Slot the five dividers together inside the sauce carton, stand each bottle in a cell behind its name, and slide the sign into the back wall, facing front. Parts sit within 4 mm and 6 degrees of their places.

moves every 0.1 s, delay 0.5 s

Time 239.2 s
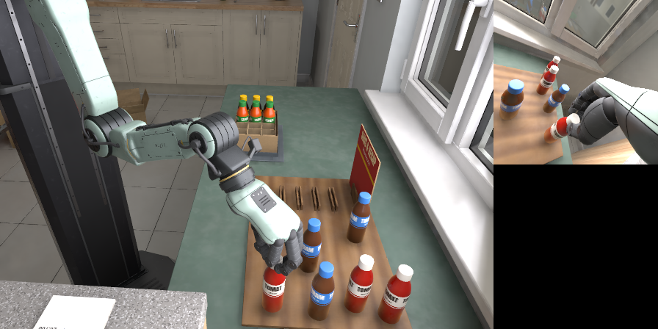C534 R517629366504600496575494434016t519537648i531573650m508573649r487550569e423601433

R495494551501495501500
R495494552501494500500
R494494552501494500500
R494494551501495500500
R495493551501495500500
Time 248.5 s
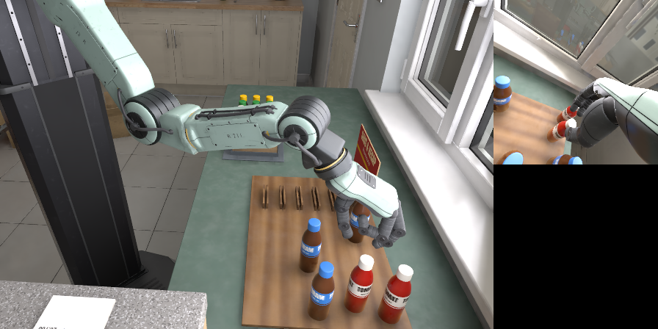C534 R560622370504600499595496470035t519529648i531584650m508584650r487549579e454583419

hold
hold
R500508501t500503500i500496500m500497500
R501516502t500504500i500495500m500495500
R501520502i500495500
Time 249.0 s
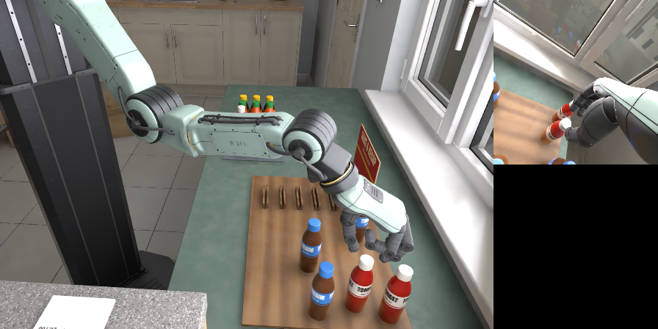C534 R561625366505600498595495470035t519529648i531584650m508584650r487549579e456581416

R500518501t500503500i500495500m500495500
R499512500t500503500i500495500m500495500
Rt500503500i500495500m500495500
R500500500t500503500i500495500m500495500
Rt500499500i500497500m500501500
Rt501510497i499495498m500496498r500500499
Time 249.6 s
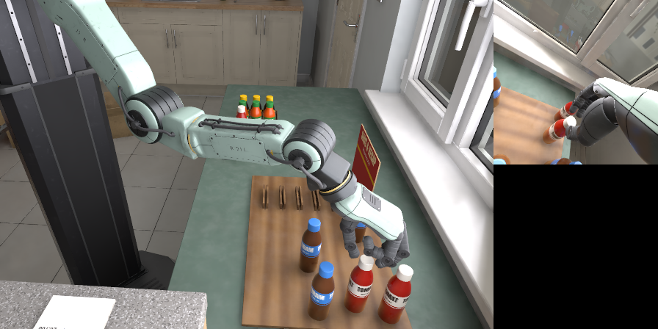C534 R562630367505600498595495470027t519533648i531579650m508580650r487549579e455581417

Rt502522493i498491496m499491495r500500496
Rt502523493i498491496m499490496
Rt502519494r500500496
Ri499490497r500500497
Rr500500497
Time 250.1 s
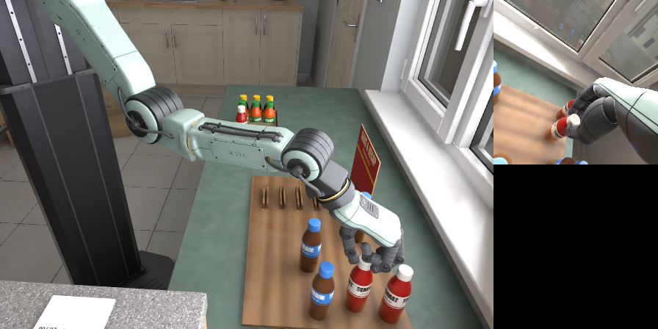C534 R561633367505600498595495470020t519534649i531573650m508575650r487549579e455582417

Rt502519494m500490496r500501497
R500498501
R499489506500499500500t502520494i498489497r500501497
R497481514500498500500t502521494m500489496r500501497
R495482529500496500500t502523493i497488496
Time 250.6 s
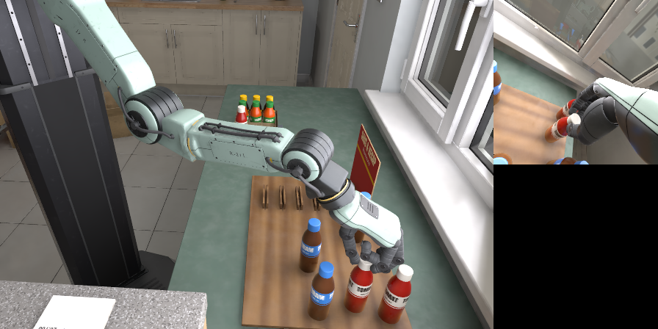C534 R561634367505600498595495470017t520537648i531573650m507574649r487549574e455582417

R492489545501493500500t503526491i497487495m499487495r500501498
R491494552501492500500t503528490i497486495m499486494
R491494552500493500500
R492494551500493500500
R492494551501492501500
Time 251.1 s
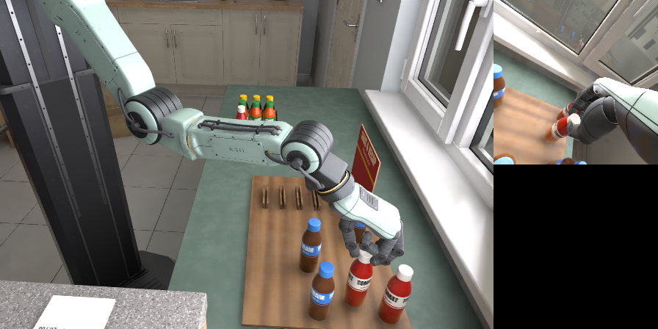C534 R561629370505600498596495472017t520537648i531572650m508574649r487550569e454583418

R491494552501492501500
R491494552501492500500
R491494552501492500500
R491494552501493501500
R491494552501493501500
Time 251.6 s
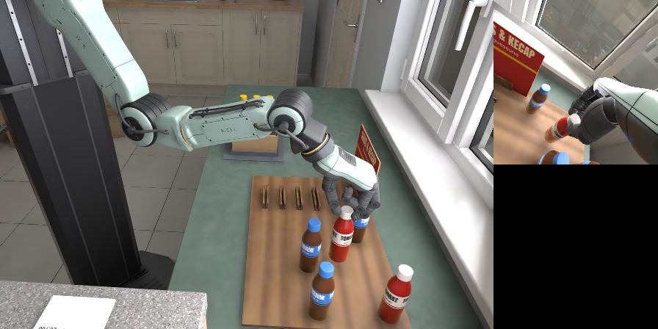C534 R557625397506600498599494484016t519537648i531572650m508573650r487551568e446591430

R490494552501492500500
R488494551501492500500
R487493551500492500500
R486493550500492500500
R485494550501493501500
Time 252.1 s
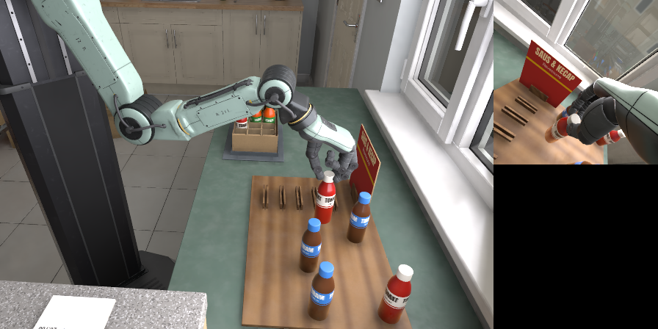C534 R552622425506600499600494499016t519537648i531572650m508573650r487551568e440596440

R484494549501493501500
R483494549501492500500
R483493549501492500500
R482493549501492501500
R480494548501492501500
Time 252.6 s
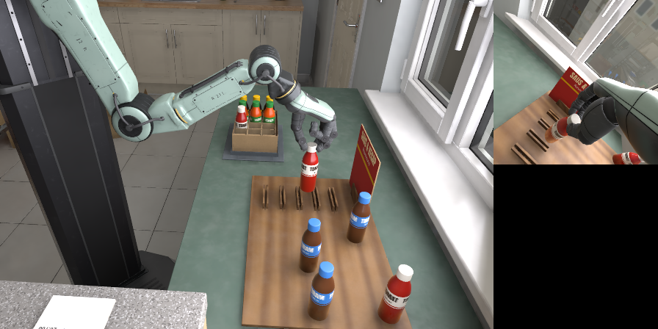C534 R545618454506600500599494514016t519537648i531572650m508573650r487551568e435599449

R480494548500493500500
R479493548500493500500
R479493547501492500500
R479494547501492500500
R479493547501493501500
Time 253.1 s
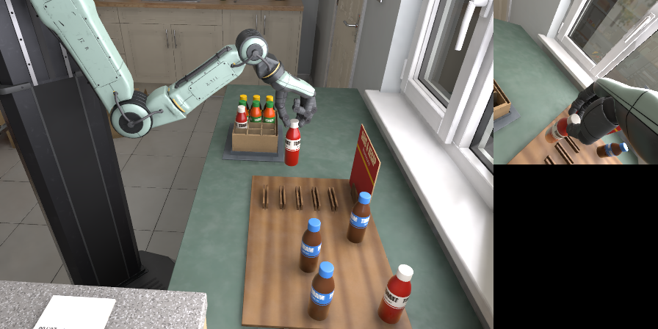C534 R536615482505600501596495527016t519537648i531572650m508573650r487551568e431600456

R480493548501493501500
R479494548501492500500
R479494547500492500500
R480494544500493500500
R485502533501495500500
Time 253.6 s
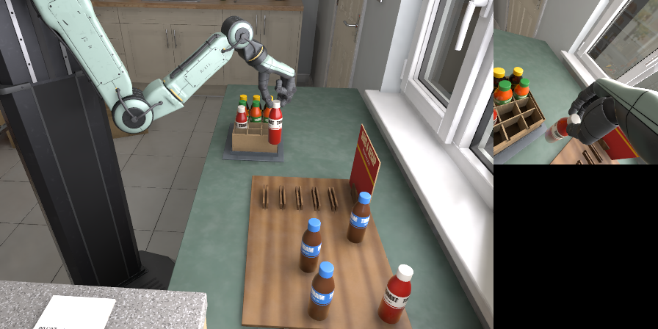C534 R525612509506600501591494541016t519537648i531572650m508573650r487551568e428600462

R491509520501497500500
R496508508501498501500
hold
hold
hold
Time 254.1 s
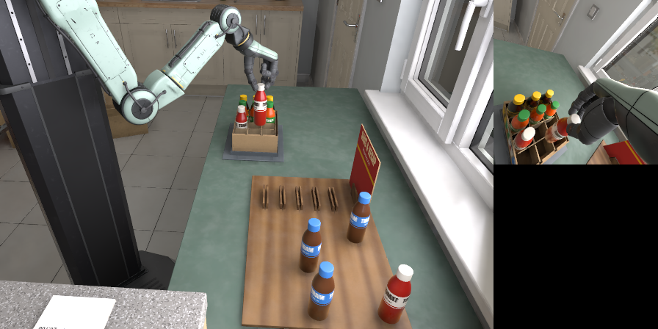C534 R513609537505600502584495554016t519537648i531572650m508574650r487551568e428598472

R500499500
hold
hold
R499504499
R499510499
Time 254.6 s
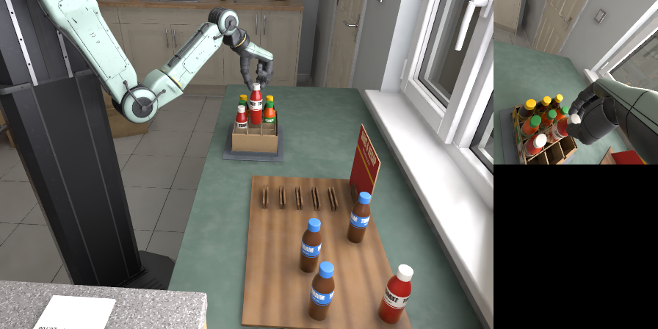C534 R511612541504600503583495556016t519537648i531572650m508573650r487551568e428598472

R499513499
R500515500
R500521500
R500527500
R499529499
R499527499
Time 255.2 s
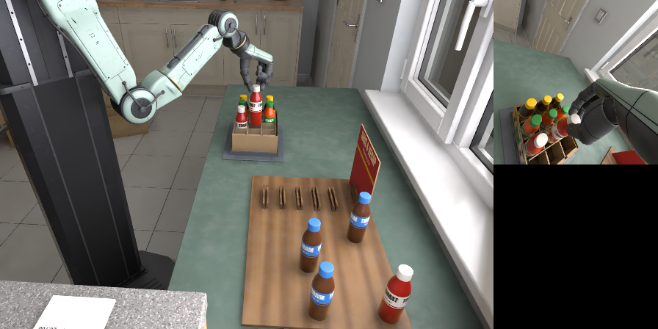C534 R511614540504600503583495556016t519537648i531572650m508573650r487551568e427599471

R500520500
R500513500
hold
hold
Rt502521493i498489496m500490496
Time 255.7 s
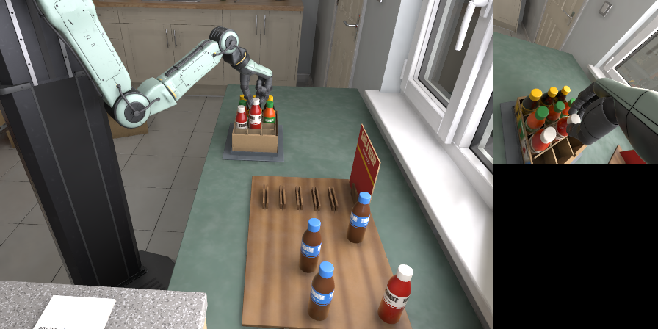C534 R511627540504600503583495556016t519537648i531572650m508573650r487551568e423600468

Rt500507498i499496499m500497499
R500499500t500499500i500501500m500501500
hold
Ri500501500
Rt500500499i500501500m500501500
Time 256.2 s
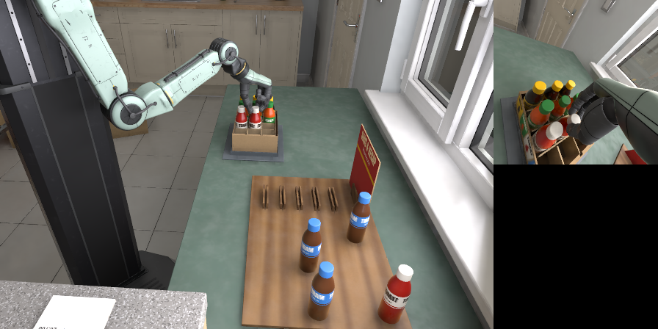C534 R511633540504600503583495556016t519537648i531572650m508574650r487551568e421601467

R500497500t500498500i500503500m500503500
R500493500t500493500i500509499m500507499r500499503
R500485500t500493501i500509500m500507500r500499506
R501479496t500496500i500506500r500499506
R507480481500502500500r500499507
R513486465500505500500t500501500r500499506
R517493456500506500500r500499505
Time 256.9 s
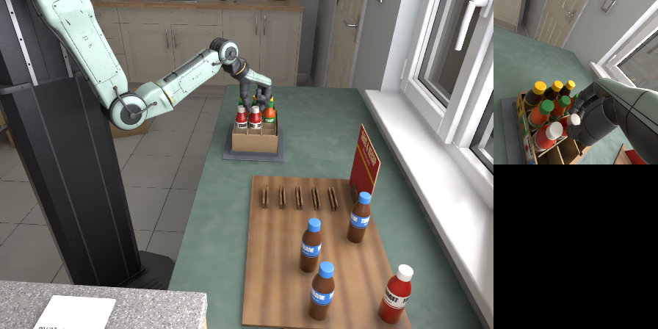C534 R511633540504600503583495556022t519534648i531575650m508577650r487551568e421601467

R518498452500506500500
R519499450500506500500
R519500450499506501500
R519500451499507500500
R519499451499507500500
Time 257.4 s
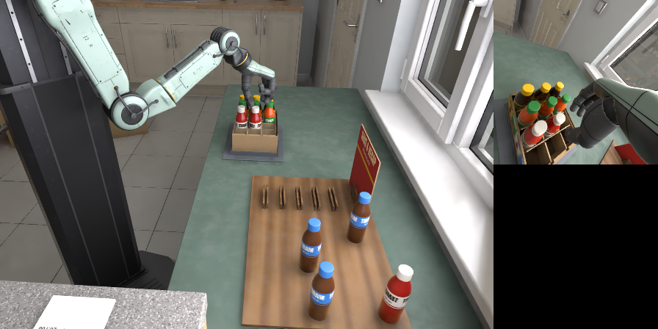C534 R515623530505600503585494552036t519529648i531584650m508583650r487549578e422601464

R519499451499506500500
R519499450499506500500
R519500451500507500500
R519500451500507500500
R518499451499506500500
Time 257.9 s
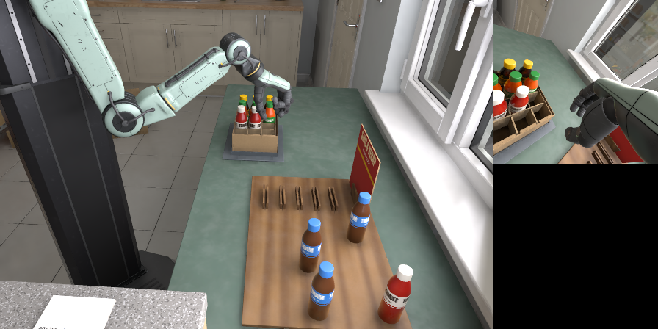C534 R524623505505600503590494542035t519529649i531584650m508583650r487549580e422602459

R519499450499507499500
R519499451499507499500
R519500451499506500500
R519499450499506500500
R519499450499507500500
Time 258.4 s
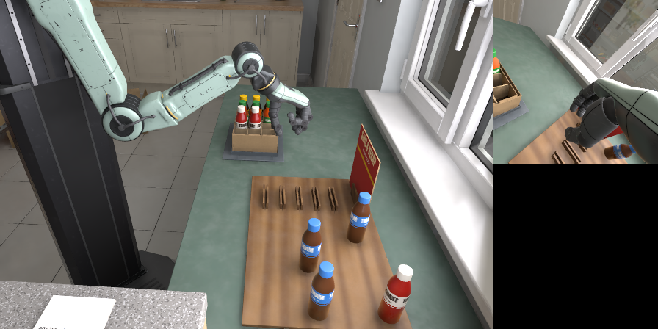C534 R535623477505600503595495531035t519529649i531584650m508583650r487549580e426601453

R519499451499507500500
R519499451499507500500
R519499451499507499500
R519499451499506499500
R518499451499506500500
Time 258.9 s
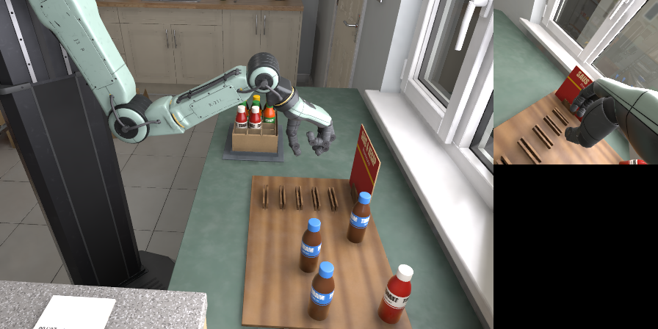C534 R546622446505600502598495518035t519529649i531584650m508583650r487549580e436598445

R519499451499507500500
R519499451499507499500
R519499451499506499500
R519499451500506499500
R519498451500507499500
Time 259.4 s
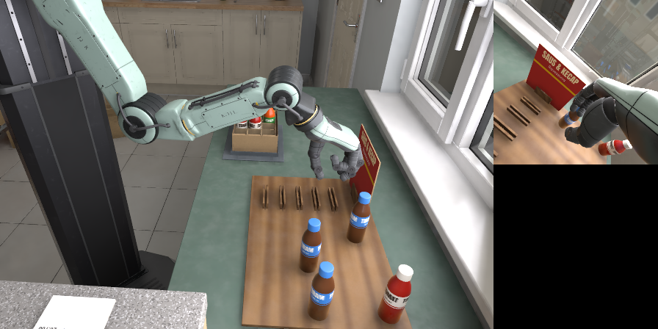C534 R555622421505600501600495507035t519529649i531584650m508583650r487549580e445593437

R519499451499507499500
R519499452499507499500
R518499455499506500500
R517498458499505500500
R514503466499505499500
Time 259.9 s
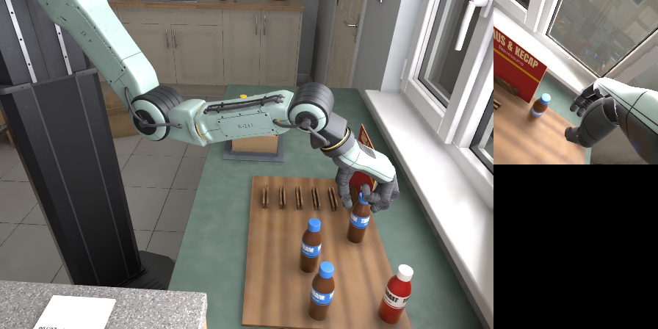C534 R566622393505600500600495495035t519529649i531584650m508583650r487549580e456584424

R510511477
R505511488499502499500
R502505497
hold
hold
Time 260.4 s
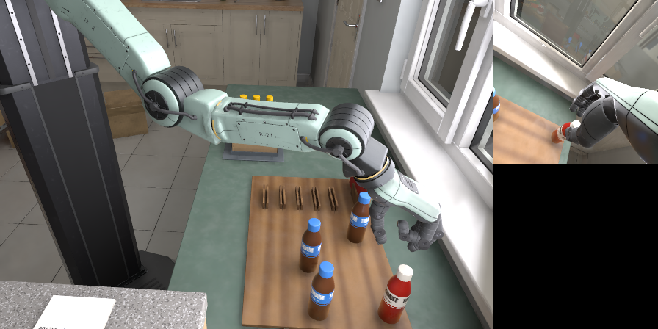C534 R575621367504600500598496483035t519529649i531584650m508583650r487549580e468567410

R500501501m500499500
R500508501499500500500t500504500i500496500m500496500
R501516501t500505500i500495500m500495500
R501519501i500495500m500495500
R500517500t500504500i500495500m500495500
